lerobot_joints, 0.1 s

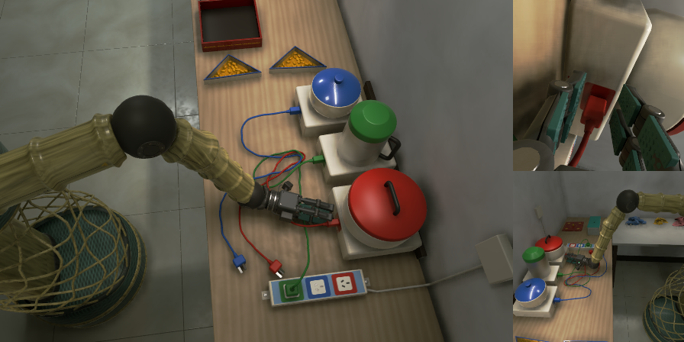R joints 102 -3 -3 83 -143 -66 -98, 974 -337 52, 85 -52 -10, 9 -5 99, 39. Torso joints 696. Camera 661 -609 1092, 14 41 -90, 95 -32 1
{"j1.pos": 102.1, "j2.pos": -3.0, "j3.pos": -3.0, "j4.pos": 82.8, "j5.pos": -143.0, "j6.pos": -66.5, "j7.pos": -98.5, "grip.pos": 35, "t1.pos": 696.0}

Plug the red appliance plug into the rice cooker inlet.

{"j1.pos": 102.1, "j2.pos": -3.3, "j3.pos": -2.9, "j4.pos": 83.1, "j5.pos": -142.9, "j6.pos": -66.8, "j7.pos": -98.4, "grip.pos": 35, "t1.pos": 696.0}
